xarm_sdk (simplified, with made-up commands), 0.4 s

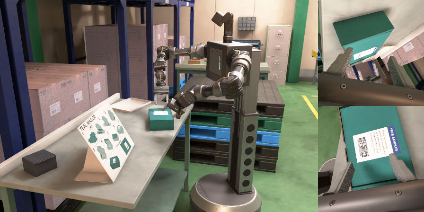R 502 -65 982, 9 57 -82, 99 -15 1, 70. L 508 188 992, 33 -73 -60, 81 -12 58, 70. Base. Camera 924 1916 1589, -19 -94 -30, -98 20 -1
right.set_servo_cartesian([501.5, -64.6, 982.1, 179.5, -35.0, 81.5])
right.set_gripper_position(538)
left.set_servo_cartesian([507.7, 187.6, 992.1, 136.1, 33.5, 53.8])
left.set_gripper_position(541)
base.move(0.0, 0.0, 0.0)

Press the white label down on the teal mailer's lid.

right.set_servo_cartesian([490.0, -165.2, 1002.6, 179.8, -35.0, 81.5])
left.set_servo_cartesian([508.2, 187.2, 992.4, 136.5, 33.3, 54.0])
